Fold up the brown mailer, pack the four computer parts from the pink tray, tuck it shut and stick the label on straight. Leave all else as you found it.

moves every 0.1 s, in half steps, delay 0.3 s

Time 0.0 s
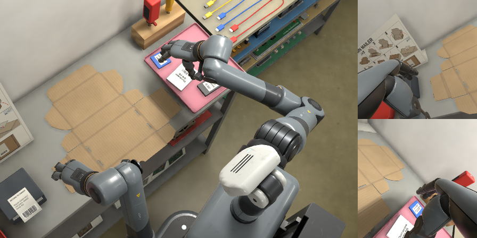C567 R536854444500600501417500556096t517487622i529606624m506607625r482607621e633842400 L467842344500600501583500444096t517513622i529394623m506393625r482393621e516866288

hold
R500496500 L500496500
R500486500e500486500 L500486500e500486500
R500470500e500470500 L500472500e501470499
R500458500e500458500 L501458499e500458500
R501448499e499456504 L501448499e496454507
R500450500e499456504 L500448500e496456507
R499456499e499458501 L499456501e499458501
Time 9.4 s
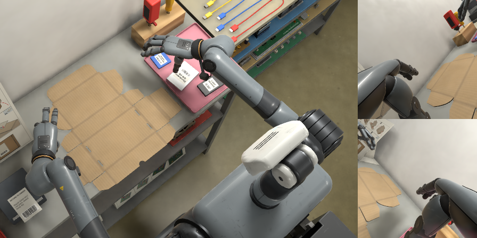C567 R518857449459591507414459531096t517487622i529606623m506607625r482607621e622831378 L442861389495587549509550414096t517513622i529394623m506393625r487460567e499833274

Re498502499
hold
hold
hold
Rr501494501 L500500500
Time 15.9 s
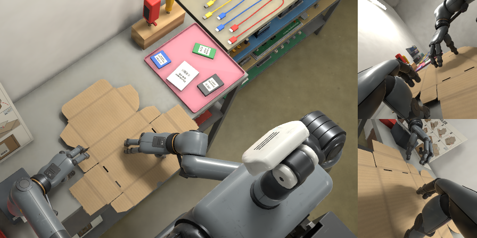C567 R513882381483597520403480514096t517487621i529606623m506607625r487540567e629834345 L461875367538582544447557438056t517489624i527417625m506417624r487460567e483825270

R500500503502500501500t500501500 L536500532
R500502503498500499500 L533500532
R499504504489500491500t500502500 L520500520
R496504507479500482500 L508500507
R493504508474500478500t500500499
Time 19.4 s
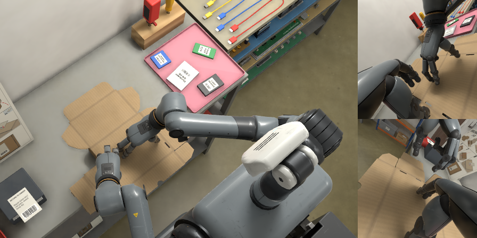C567 R508880385500600500409500459096t517487622i529606623m506607625r487540567e616830383 L489864360497598522513522403056t517490623i527417625m506417624r487460567e527829245

R497530503 L553542464532488509500
R499526502 L542548473533492511500
R502524501502502494500 L533552478533494511500
L516554490533496511500
L500548506530498511500
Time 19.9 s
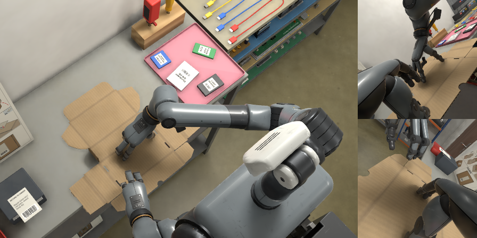C567 R506883386499600500420499441096t517487622i529606623m506606624r487540567e611828389 L505871347486589543527545415056t517490623i527417625m506417624r487460567e556811232

Rm500501502 L479530527525500508500
Rm500502502 L466510539519500506500
L474502530
R502522501t501501500
Rm500503502
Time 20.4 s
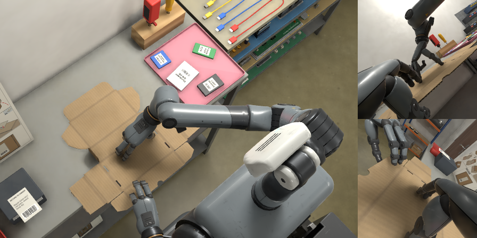C567 R506883386497600500419498441096t517487622i529606623m506606623r487540567e611828389 L508882347476571566524570433056t517490623i527417625m506417624r487460567e550815232

hold
Lt500499501
Rm500504502
Rm500504501 L495502503t500498501
L492502503
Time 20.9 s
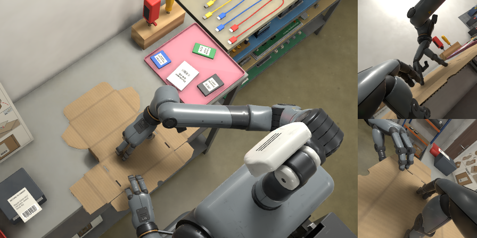C567 R506883386497600500419498441096t517487622i529606623m506606624r487540567e611828389 L505882351475568569523573436057t517490623i527417625m506417624r487460567e548818234

Rm500505500
Lt500497500
Rt500499500
Lt499497499
Rt499499500 Lt499497499
Le513502509
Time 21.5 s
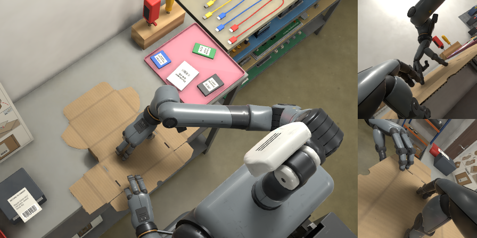C567 R506883386497600500419497441096t517488622i529606623m506607625r487540567e611828389 L505882351475568569523573436057t517490624i527417625m506417624r487460567e548818234

L496502505e528502517
Le534500522
L497500503e533500523
Le533500523
L497498503t501501501i500498500m500498500e531498522
